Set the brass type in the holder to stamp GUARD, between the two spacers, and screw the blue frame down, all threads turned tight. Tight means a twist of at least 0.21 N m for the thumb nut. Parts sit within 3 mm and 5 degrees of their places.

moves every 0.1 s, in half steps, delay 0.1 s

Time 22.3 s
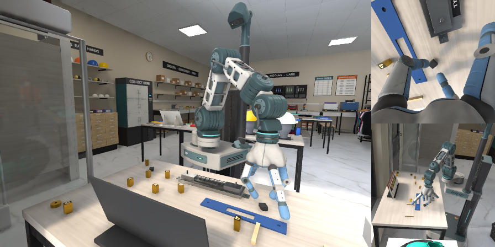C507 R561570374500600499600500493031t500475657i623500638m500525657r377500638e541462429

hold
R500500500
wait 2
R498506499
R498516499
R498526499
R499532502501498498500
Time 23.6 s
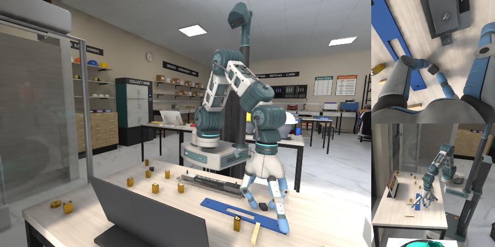C507 R561578374501600500600499493031t500475657i623500638m500525657r377500638e542464424

hold
Rt500505500m500496500
hold
Rt500505500m500496500
Rt500505500m500496500
Rt500504500m500496500
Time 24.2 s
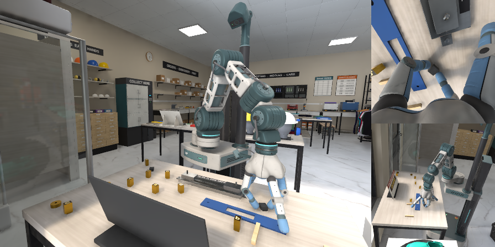C507 R560578374501600500600499493022t500480657i623500638m500521657r377500638e542464424

Rm500496500
Rt500502499i500500501m500497499r500500501
Rt500505497i497500503m500492496r503500503
Rt500508496i493500506m500489494r507500506
hold
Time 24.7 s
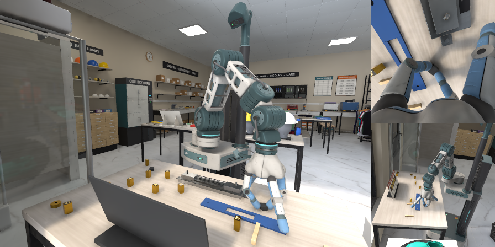C507 R561578374501600500600499493016t500483657i622500640m500518657r378500640e542464424

Ri493500505m500489495r507500505
Ri493500505r507500505
Ri493500505r507500505
Ri493500505r507500505
Ri505500496r495500496
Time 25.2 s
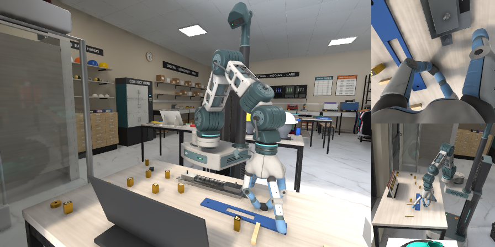C507 R561578374501600500600499493015t500484657i611500649m500518657r389500649e542464424

Ri505500496r495500496
hold
Ri505500496r495500496
Ri505500496r495500496
Ri505500496r495500496
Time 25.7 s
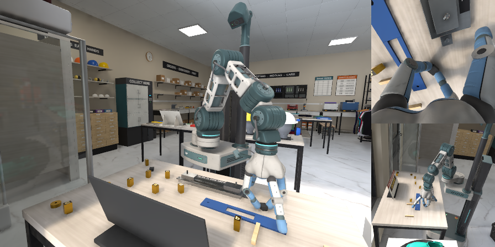C507 R561578374501600500600499493015t500484657i618500643m500518657r382500643e542464424

Ri505500496r495500496
hold
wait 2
Rt500503499i501500499m500494498r499500499
Rt500499500i499500500m500500499r501500500
Rt500498500m500502500
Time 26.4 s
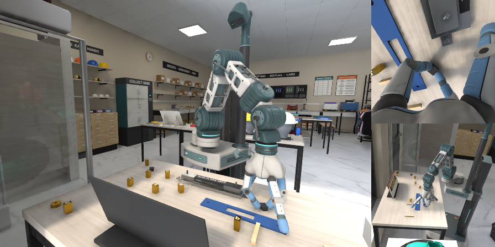C507 R561578374501600500600499493016t500483657i623500639m500518657r377500639e542464424

Rt500496500m500504500
Rt500493500i501500500m500506500r499500500
Ri500500501r500500501
Ri501500500r499500500
Ri501500499r499500499
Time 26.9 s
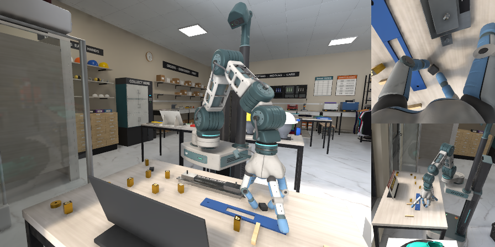C507 R561578374501600500600499493030t500476657i622500639m500524657r378500639e542464424

hold
Ri501500499r499500499
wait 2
R500488500
R500472500
R500452500
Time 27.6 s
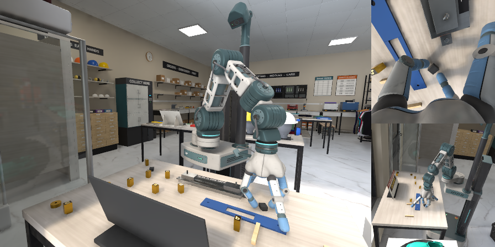C507 R561575374501600500600499493031t500475657i624500638m500525657r376500638e541463426

R499444502
R499470502
R500506500502500501500
R501516498
hold
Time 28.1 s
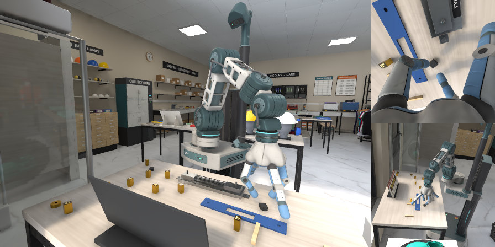C507 R560570374500600500600500493031t500475657i624500638m500525657r376500638e540462429

hold
hold
hold
hold
hold
hold
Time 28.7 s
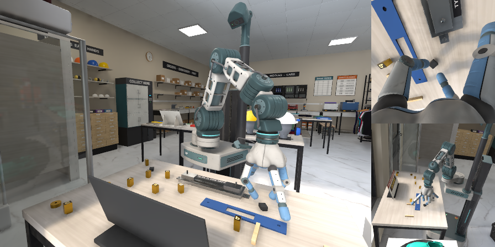C507 R561570374500600500600500493031t500475657i624500638m500525657r376500638e540462428

R500508500
R500516500
R500526500
R500532500500502500500
R499530502
R500522500
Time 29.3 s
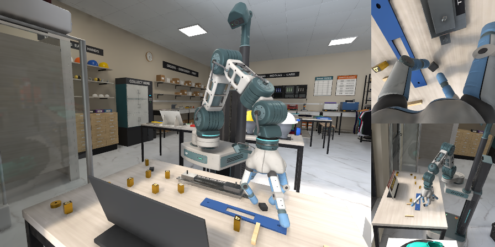C507 R561575374500600501600500493031t500475657i624500638m500525657r376500638e541464425

hold
hold
R499500502
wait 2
Rt500504500m500496500
hold
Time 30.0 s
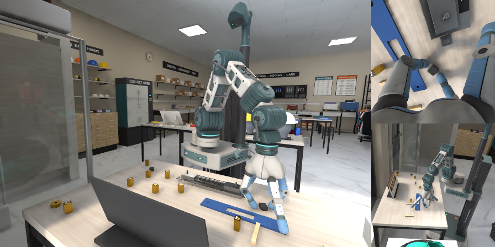C507 R560578374500600500600500493031t500475657i624500638m500525657r376500638e542465424

Rt500504500m500496500
Rt500504500m500496500
Rt500504500m500496500
Rt500504500m500496500
Rt500502499m500497499
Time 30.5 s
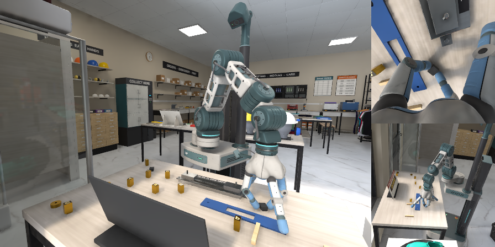C507 R560578374500600500600500493018t500482657i624500638m500519657r376500638e542465424

Rt500504498i496500503m500493497r504500503
Rt500506496i493500506m500489494r507500506
Rm500489494
Rt500507497i493500505m500489495r507500505
Ri493500505r507500505
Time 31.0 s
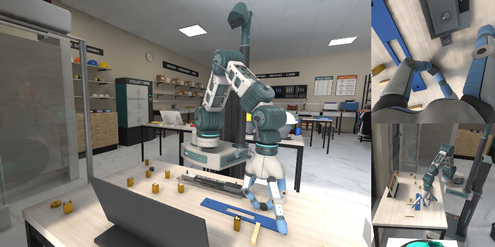C507 R560578374500600500600500493015t500483656i618500643m500517656r382500643e542465424

Ri493500505r507500505
Ri493500505r507500505
Ri493500505r507500505
Rt500506498i504500497r496500497
Ri505500496r495500496
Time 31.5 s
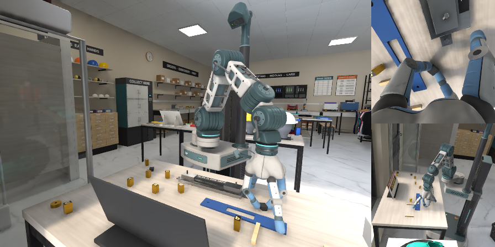C507 R560578374500600500600500493015t500483656i608500650m500518657r392500650e542465424

hold
Rt500506497i505500496r495500496
Ri505500496r495500496
Ri505500496r495500496
Ri505500496r495500496
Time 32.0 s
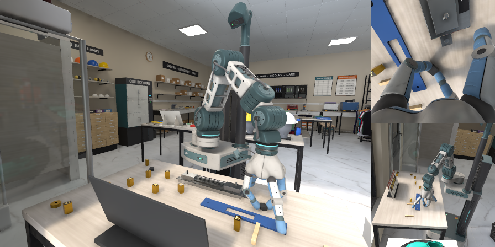C507 R560578374500600500600500493015t500483657i616500644m500518657r384500644e542465424

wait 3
Rt500503499i502500498m500495498r498500498
Rt500500501i499500500m500501500r501500500
Rt500498500i499500501m500502500r501500501
Rt500496500m500504500
Rt500493499i501500500m500506499r499500500
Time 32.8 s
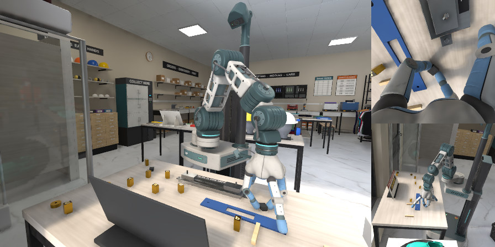C507 R560578374500600500600500493019t500482657i620500641m500520657r380500641e542465424

Rt500494500i502500499m500505500r498500499
Ri503500498r497500498
Ri503500498r497500498
hold
Ri501500499r499500499
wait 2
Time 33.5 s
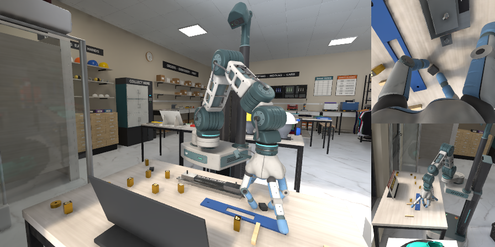C507 R560578374500600500600500493031t500475657i624500638m500525657r376500638e542465424

Rt500505500m500496500
hold
Rt500505500m500496500
Rt500505500m500496500
Rm500496500
Rm500496500
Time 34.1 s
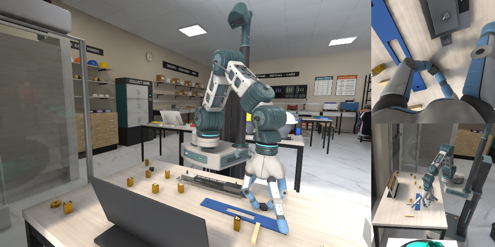C507 R560578374500600500600500493018t500482658i624500638m500520657r376500638e542465424

Rt500502498m500496498
Rt500505497i497500503m500492496r503500503
Rt500508496i493500506m500489494r507500506
Rt500507497i493500506r507500506
Rt500507497i493500505r507500505
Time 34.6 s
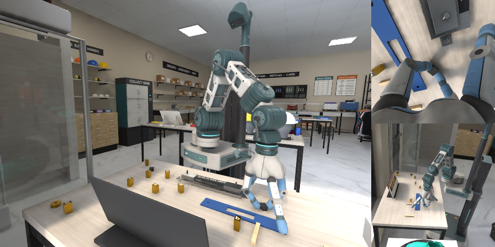C507 R560578374500600500600500493015t500484657i620500642m500518657r380500642e542465424

Ri493500505r507500505
Ri493500505r507500505
Ri493500505r507500505
Ri493500505r507500505
Ri502500498r498500498
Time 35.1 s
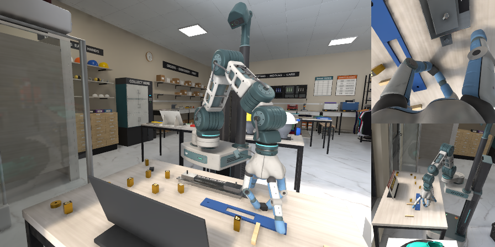C507 R560578374500600500600500493015t500484657i608500650m500518657r392500650e542465424

Ri504500497r496500497
hold
Ri505500496r495500496
Ri505500496r495500496
Ri505500496r495500496
